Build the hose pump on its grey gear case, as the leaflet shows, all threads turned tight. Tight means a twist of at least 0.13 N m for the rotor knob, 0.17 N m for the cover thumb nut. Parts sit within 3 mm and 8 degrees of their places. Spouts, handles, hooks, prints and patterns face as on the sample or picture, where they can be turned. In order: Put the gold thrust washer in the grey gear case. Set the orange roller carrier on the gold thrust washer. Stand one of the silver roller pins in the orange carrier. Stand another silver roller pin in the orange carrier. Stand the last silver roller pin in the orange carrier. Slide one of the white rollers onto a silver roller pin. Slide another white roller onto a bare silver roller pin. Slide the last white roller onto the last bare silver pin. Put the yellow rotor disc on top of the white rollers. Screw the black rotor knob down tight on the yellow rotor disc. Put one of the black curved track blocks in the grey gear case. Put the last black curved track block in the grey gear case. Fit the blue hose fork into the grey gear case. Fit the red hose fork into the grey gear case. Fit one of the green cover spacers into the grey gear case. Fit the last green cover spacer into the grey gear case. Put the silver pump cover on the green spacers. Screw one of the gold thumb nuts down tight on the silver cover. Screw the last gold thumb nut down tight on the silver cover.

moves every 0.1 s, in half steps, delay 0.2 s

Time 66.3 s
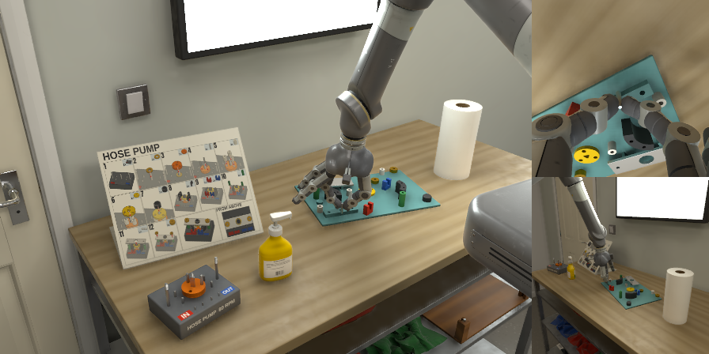C528 R546665529495599516404491525000t500487675i530612667m500510678r470611667e574512473

R482408488i500496502r500492504
R471408479501502498500i500501499r500491504
R456414468i500502499r500493503
R441428458i500498501
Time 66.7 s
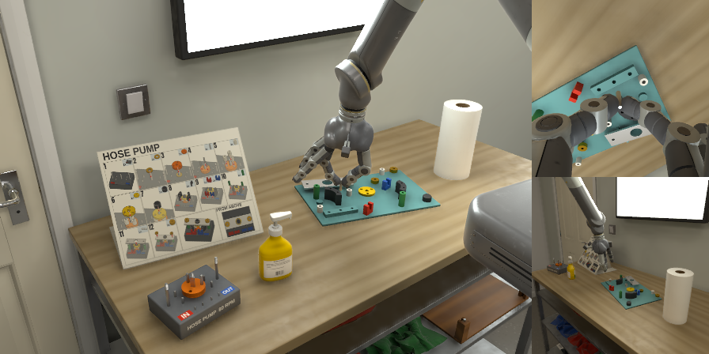C528 R543645527495598516404491525000t500487675i530604673m500510678r470600673e579501464

R431446450t500519491i500497501
R421464447502500499500i500499500e469492446
R416480442t500517492i500497501m500473486r500499501
R415492438502502499500t500514494i500494503m500477489
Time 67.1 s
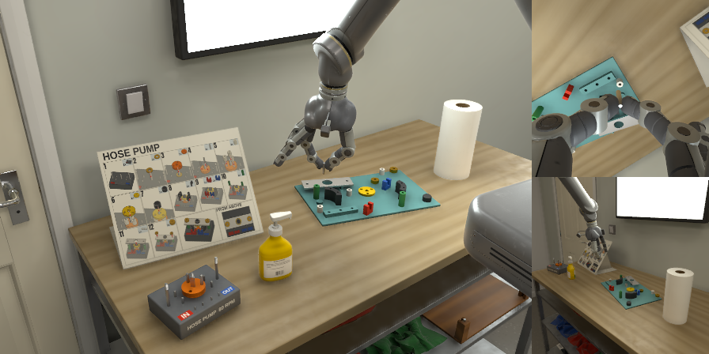C528 R530631518495598517404491526000t500487675i530603673m500509678r470595676e577494451

R417500438t500513495m500479490r500499501
R418500435t500510496i500494503m500483492
R421500430t500512494m500480490
R424500427502500499500t500511495i500497501m500483492
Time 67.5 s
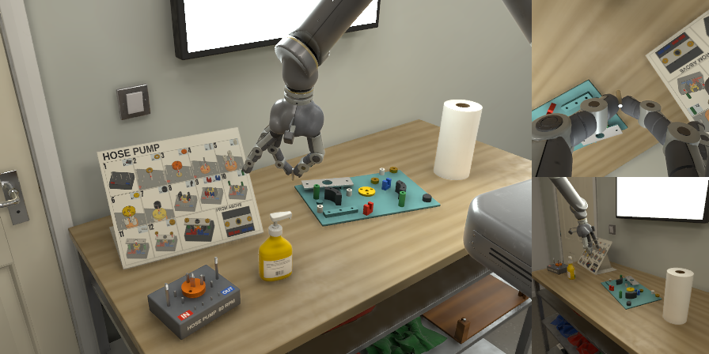C528 R511629504496598519404491526000t500487675i530598675m500510678r470594677e569495442

R426500427t500509496i500498501m500485493r500499500
R430500424502502501500t500510496m500483492
R433500421t500509496i500499500m500485493
R436500416t500511496m500483492r500501500
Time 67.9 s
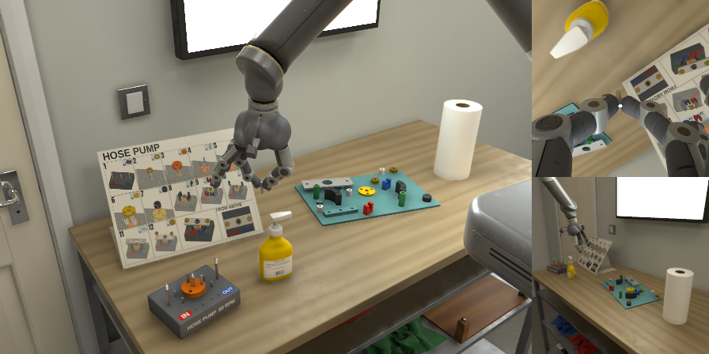C528 R494629489497598520404491527000t500486675i530594677m500510678r470593677e561498433

R442500414t500513495m500480491
R443502414502500499500t500511495m500482491
R445504413t500509496m500485493r500499500
R445514411t500510496m500483492r500500499
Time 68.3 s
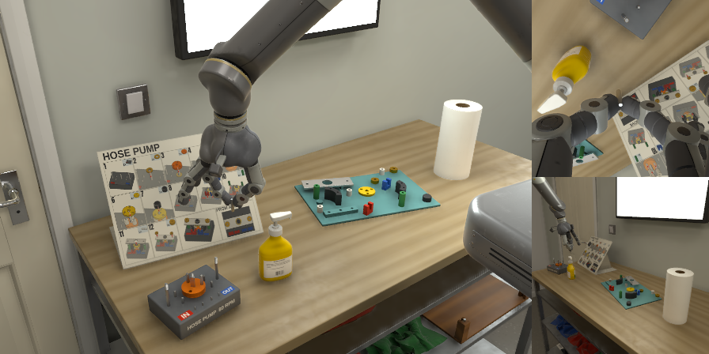C528 R480629470496598521404491528000t500487675i530593677m500510678r470594677e554501424

R446526415502500501500t500509496m500485493r500499500e467534449
R452542424t500508497m500486494r500501500
R459558432t500510496i500501500m500483492
R470568452500502500500t500512495m500480490r500501500
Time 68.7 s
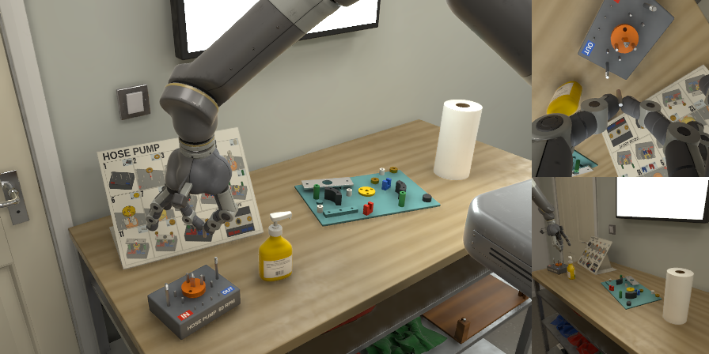C528 R467633452497597522404490528000t500487675i530593677m500510678r470593677e547507414

R481572470t500510496m500483492
R491564484t500512494m500480490
R498550492501500502500t500514493m500477488
R499532498t500516492m500474486
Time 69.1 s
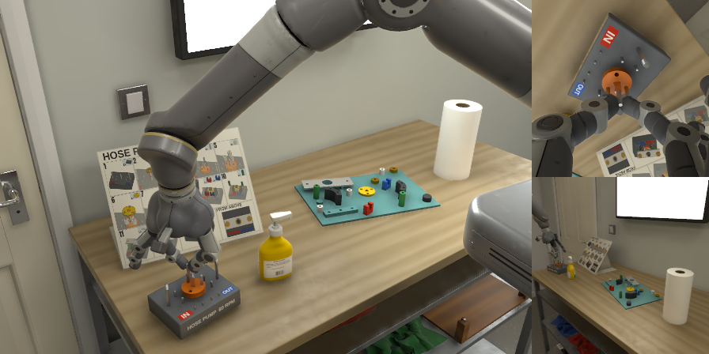C528 R461648442498597523405491529000t500487675i530595677m500510678r470594677e539519408

Rt500511496i500499500m500481491r500499500
Rt500507497m500486494
hold
hold
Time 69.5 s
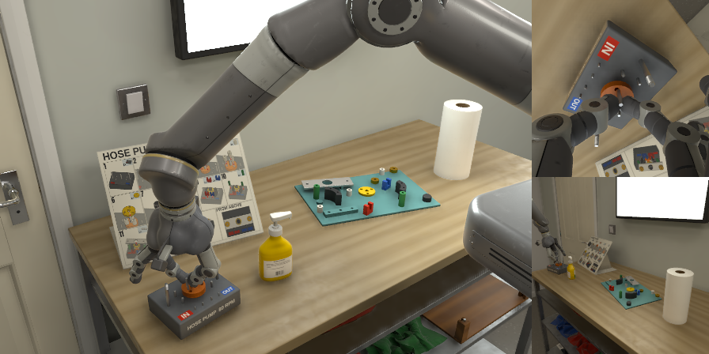C528 R461654442497597523405490529000t500487675i530594677m500510678r470594677e536523407

R500502500i500501500r500501500
R502504499
R502506499501500502500
R502508499
R502510499
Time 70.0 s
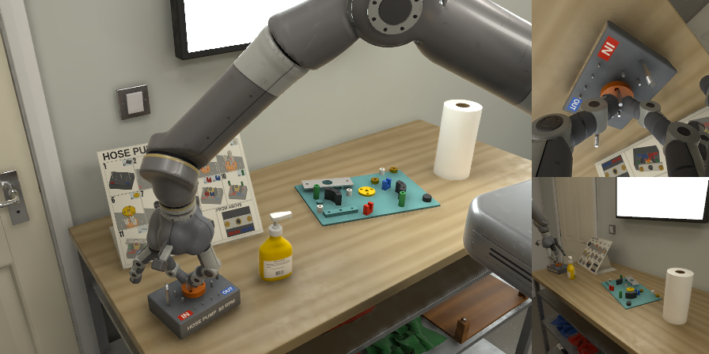C528 R461654442497597523405490529000t500487675i530594676m500510678r470594676e536523407

R500512500
R500512500
R502516499t500510496m500483492
R500512500t500511496m500483492
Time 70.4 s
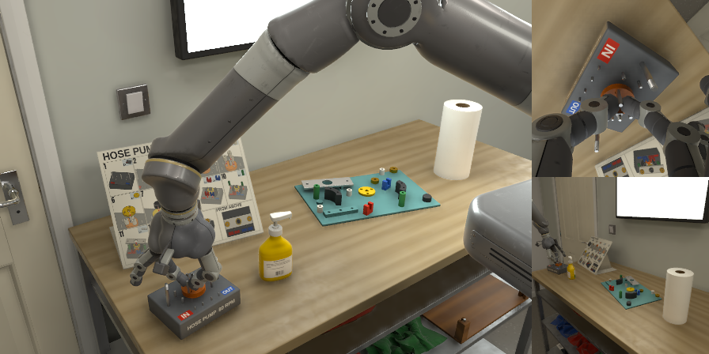C528 R461656442496597523405489529000t500487675i530595677m500509678r470594677e536524407

R502510499t500514494m500479489
Rt500515493m500476487
R500500500t500516492m500474485
hold
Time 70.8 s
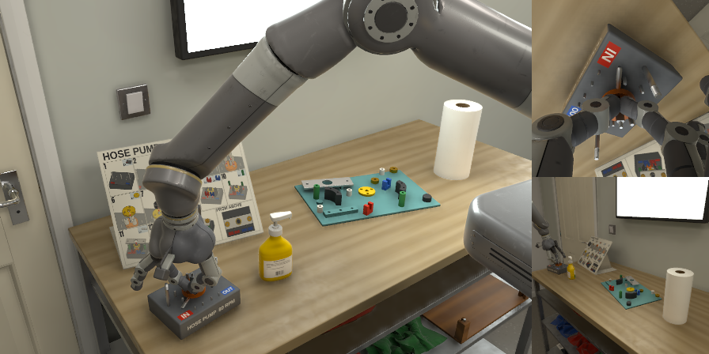C528 R461659441496597523405489529000t500489674i530595677m500507677r470594677e535526407

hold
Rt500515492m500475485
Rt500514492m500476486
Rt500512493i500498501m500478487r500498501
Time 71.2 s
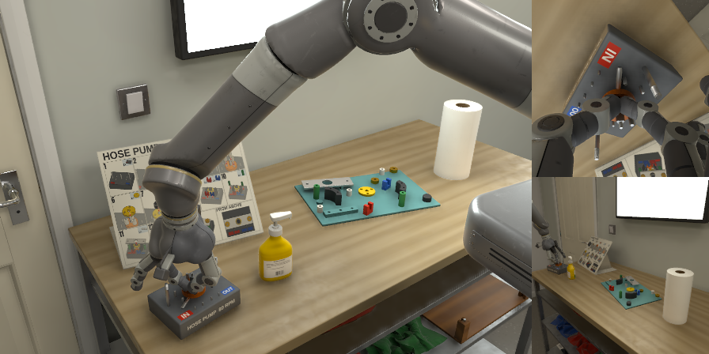C528 R461659441496597523405489529000t500490674i530595677m500506677r470594677e535525407

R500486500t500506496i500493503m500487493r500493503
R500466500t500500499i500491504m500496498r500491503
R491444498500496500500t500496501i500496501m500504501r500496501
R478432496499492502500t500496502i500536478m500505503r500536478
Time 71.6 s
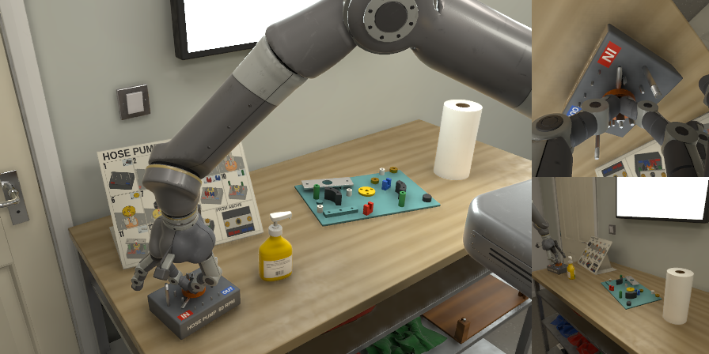C528 R461658441496597523405489529000t500488674i530592678m500506676r470592678e535525407

R455440487499486502500t500496501m500504502
R433454481499480502500t500498501m500501501
R421472478497478503500t500500501m500499500
R420484478497478503500m500498500
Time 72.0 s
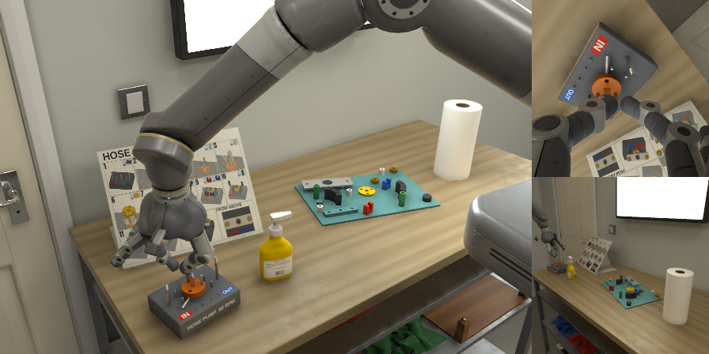C528 R456645440493597522403488523003t500484675i530616664m500510678r470615664e539520408

R435502482497482503500t500502500
R458522489497486503500t500503500m500498500
R478524496499492502500t500504500
hold
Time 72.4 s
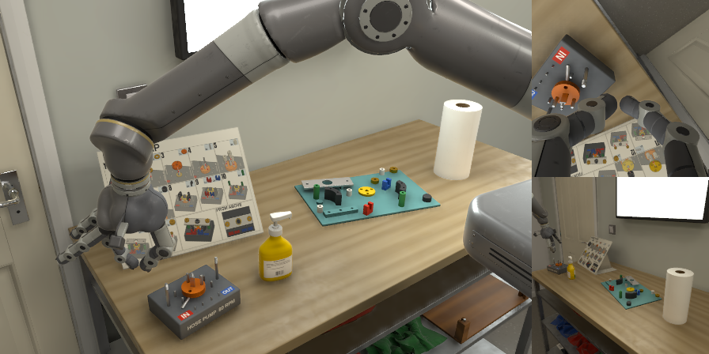C528 R439641435489598519401487507002t500484676i530623658m500509678r470624657e534528411

Rt500504500
Rt500504498i500501499m500491496r500499501
Rt500511495i500498502m500481491r500495505
Rt500503499i500499501m500489496r500495504
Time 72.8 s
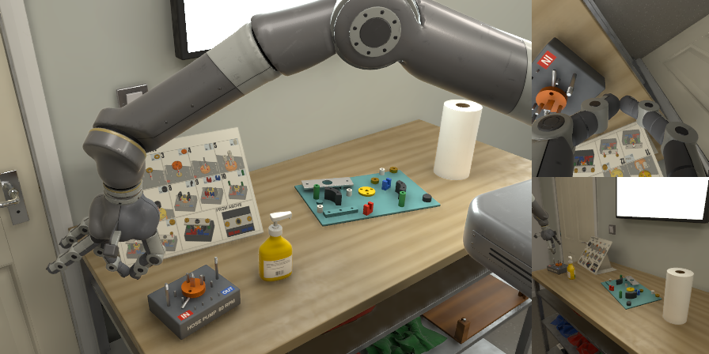C528 R436644435487598518401486504000t500488676i530623658m500509679r470624657e532531412

Rt500478508m500518506r500498502
Rt500450509i500502498m500544508r500503498
Rt500429502i500503497m500578501r500504496
Rt500442496r500503497
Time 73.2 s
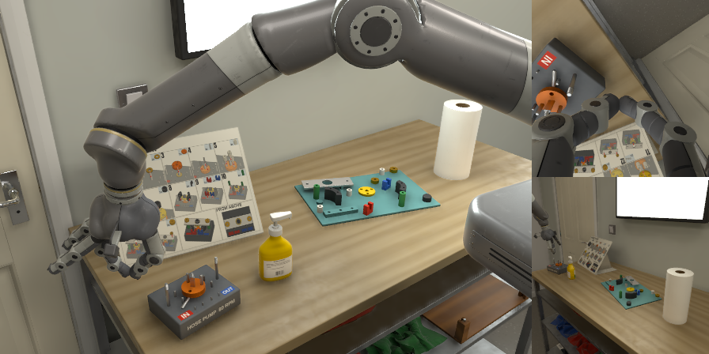C528 R436644435487598518401486504000t500485678i530622660m500509679r470620661e532531412

Rt500466493i500504496m500541492r500504496
Rt500479492m500516494r500503497
Rr500503497
hold
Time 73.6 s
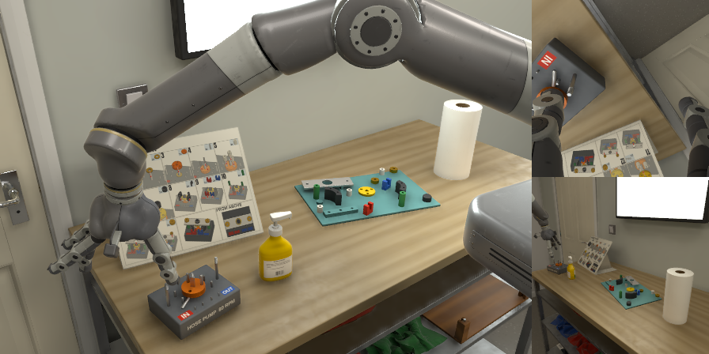C528 R436644435487598518401486504143t500418681i530622660m500584681r470621660e532531412

R500514500r500503497
R500532500t500499499
R500544500r500503497
R500542500r500503497
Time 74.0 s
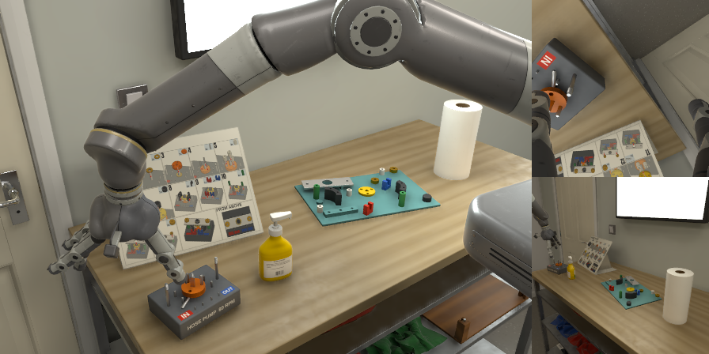C528 R436645435487598518401486504152t500407676i530622659m500590678r470620661e532532412

R502536499r500506494
R500528500
R500518500r500507494
hold
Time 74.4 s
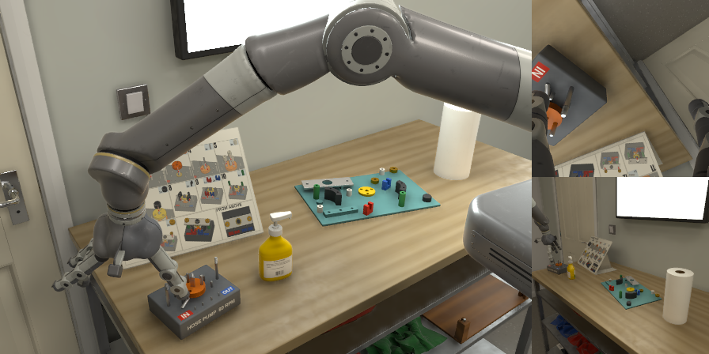C528 R436654435487598518401486504152t500407676i530622659m500591678r470618663e530537412

Rr500504497
Rt500501500r500503497
hold
R500502500
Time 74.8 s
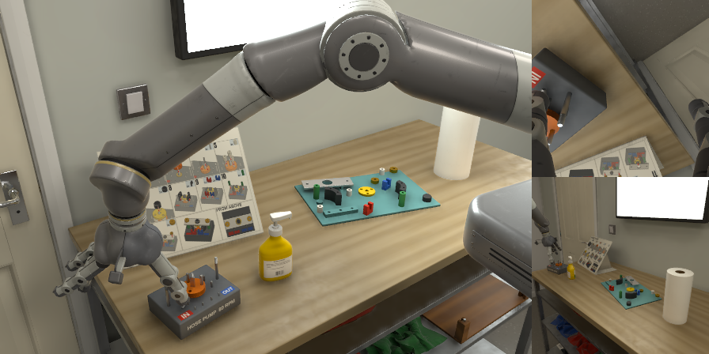C528 R436657435487598518401486504152t500407676i530622659m500591678r470623658e529539412

R501504502
R501506502
R498506501
R500504500
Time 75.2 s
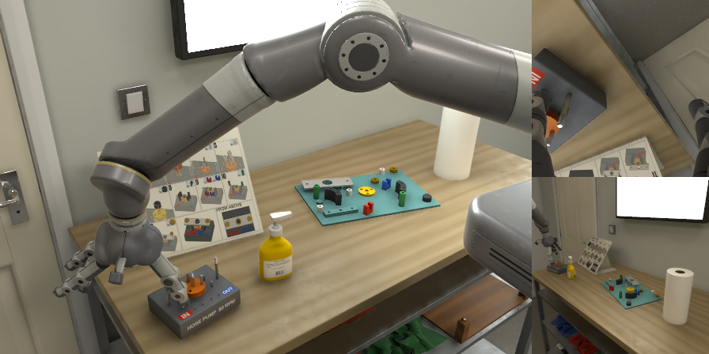C528 R436657435487598518401486504152t500408676i530622659m500591678r470625657e529539412

hold
hold
hold
hold
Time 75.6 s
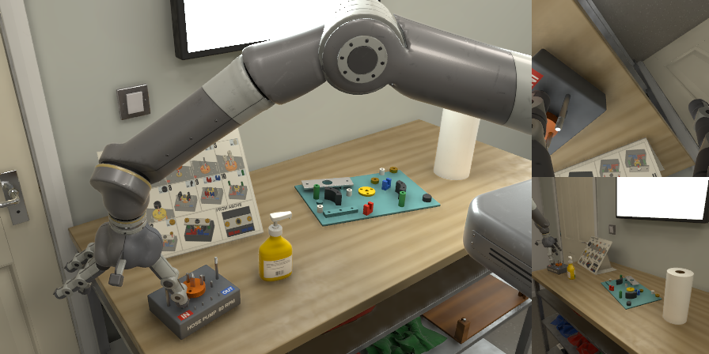C528 R436658435487598518401486504152t500408676i530622659m500591678r470625657e529539412

hold
hold
hold
hold
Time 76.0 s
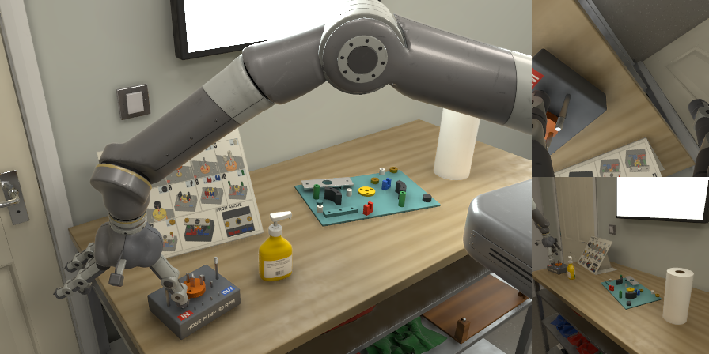C528 R436658435487598518401486504152t500408676i530622659m500591678r470625657e529539412

R500502500
R502504499
hold
hold
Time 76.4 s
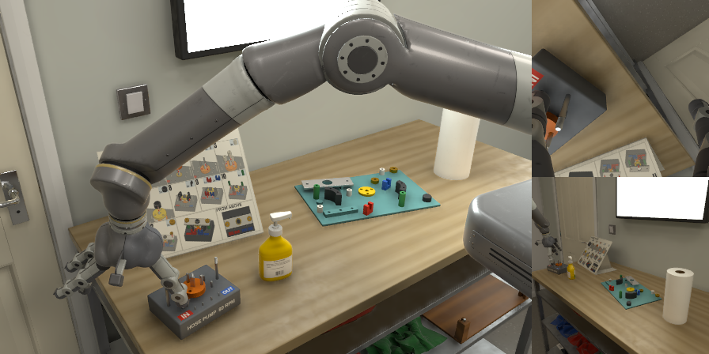C528 R436658435487598518401486504152t500408676i530622659m500591678r470625657e529540412

hold
R499502496
R497500490t500499500
R496500485
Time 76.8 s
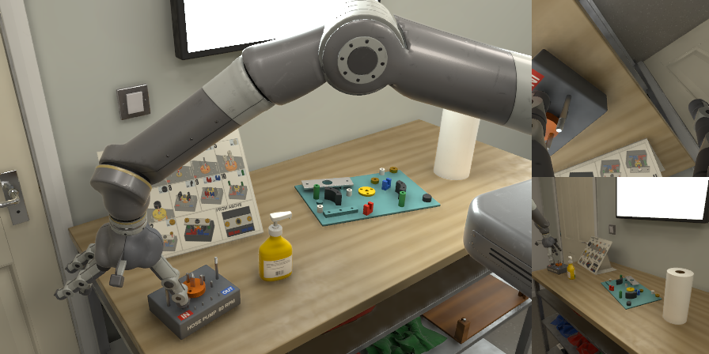C528 R436658435487598518401486504152t500407676i530622659m500591678r470625657e529540412

R495502483t500500501
R495500483
R495500483t500502501
R496500485
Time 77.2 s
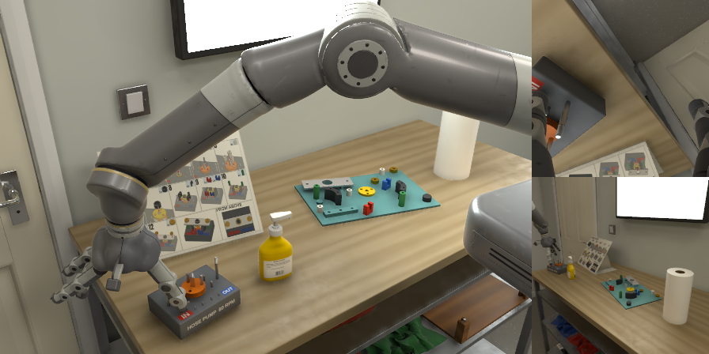C528 R435658432487598518401487504152t500405675i530622659m500591678r470625657e529541411

R497500490
hold
hold
hold
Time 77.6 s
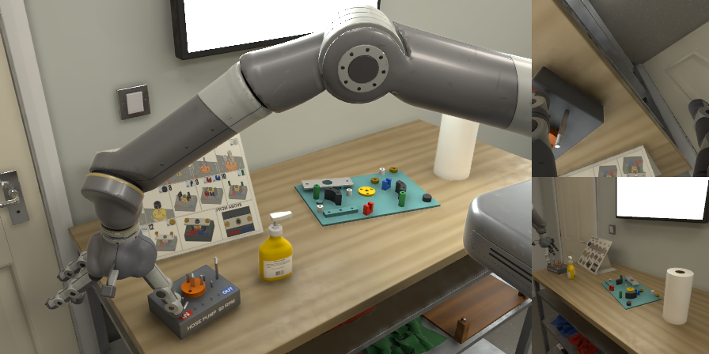C528 R434659429487598518401486504152t500408676i530622659m500591678r470625657e528541409

R499486498
R500472500
R502460506
R504456515
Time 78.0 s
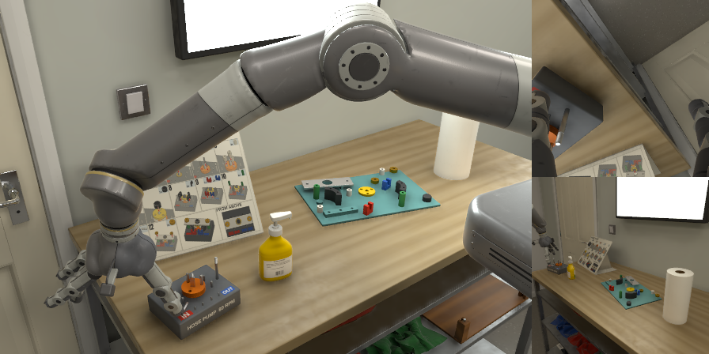C528 R434657428487598518401486504152t500408676i530622659m500591678r470625657e529541409

R506456521
R509466525
R505480517
hold
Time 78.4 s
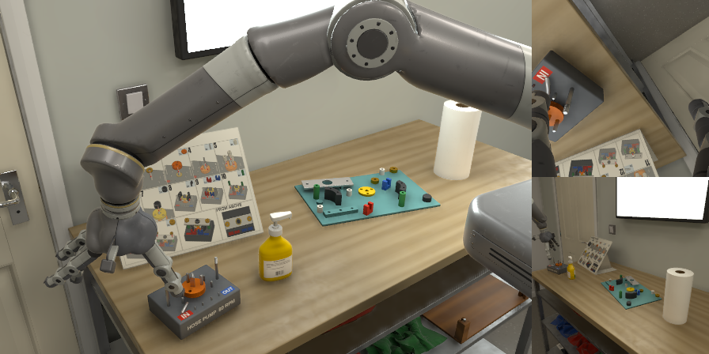C528 R435648432487598518401486504152t500408676i530622659m500591678r470625657e531534410

hold
hold
R502496499t500504500i500503497m500496500
R502492499t500512500m500488500
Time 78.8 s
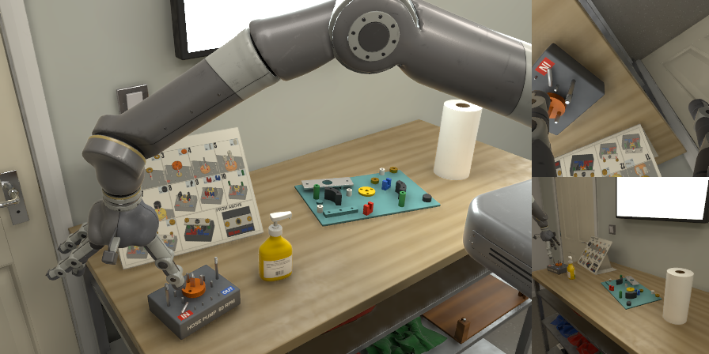C528 R436646433487598518401486504152t500408676i530622659m500591678r470625657e532533411

R500490500m500488500
R502492501t500509499m500489500
R504492501t500507499m500489500
R504490501t500507499m500489499
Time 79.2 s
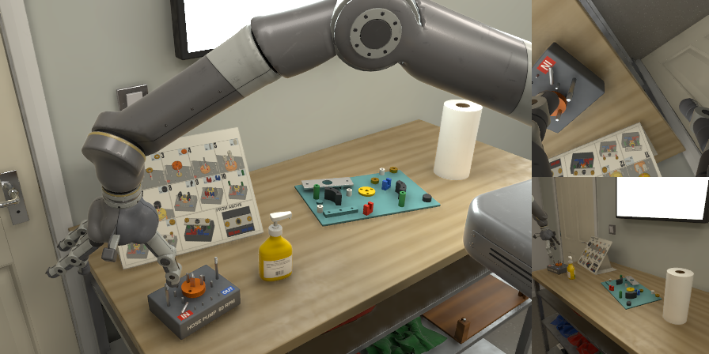C528 R436645433487598518401486504136t500419677i530621660m500578678r470625657e532532411

R506490498501502498500t500507500m500489500
R508492500t500507500m500488500
R510494499t500507500m500488500
R512496499500502500500t500508500m500488500
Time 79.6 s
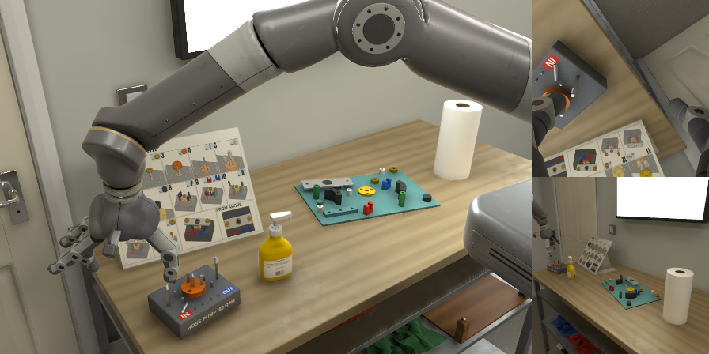C528 R437643433488598518401487505115t500427676i530621660m500565678r470625657e533530411

R516498498501504498500t500509500m500488500
R516500498t500509500m500488495
R514500498501502498500t500509499m500488489
R516502500501502498500t500510499m500487483
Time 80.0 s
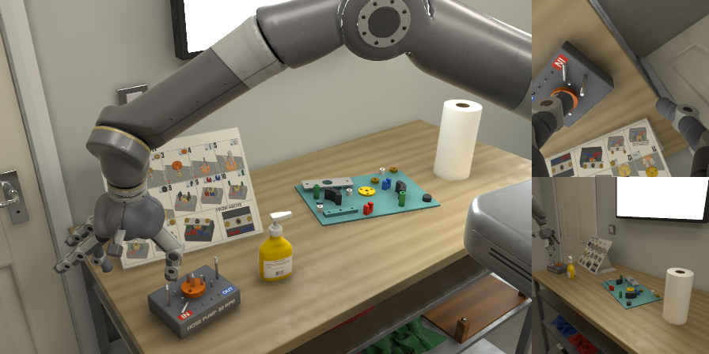C528 R440642433489598519401488506091t500435676i530621660m500549678r470625657e534528410

R518504499501504498500t500510499m500489487
R518504499501504498500t500510499m500490493
R518506499501504496500t500512492m500490498
R518506499t500512488m500488500
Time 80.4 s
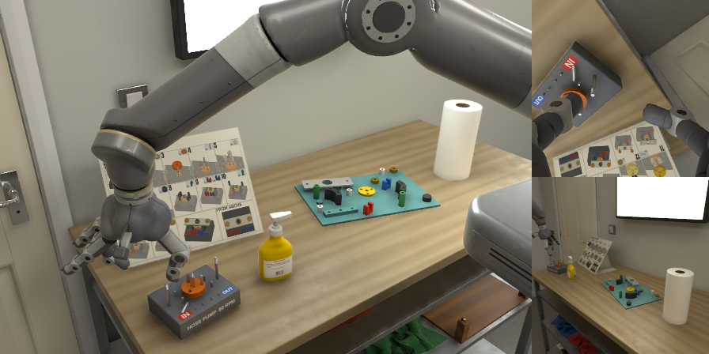C528 R443643433491598520401489508063t500446675i530621660m500532661r470625657e535526409

R518506499501504498500t500513484m500489500
R518506499501504498500t500512489m500495500
R518508497501504496500t500509494m500497500
R518508497501504496500t500506498
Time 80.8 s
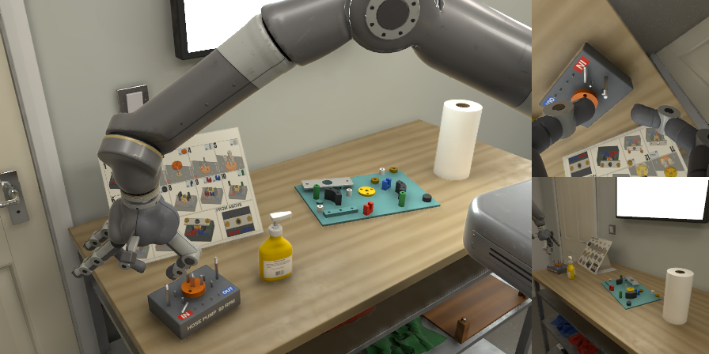C528 R447644432494598521401491511033t500463661i530621660m500520660r470625657e535525407

R518510499501504496500t500505500
R516508500t500505501
R516508500501502498500t500507501
R516508498501504498500
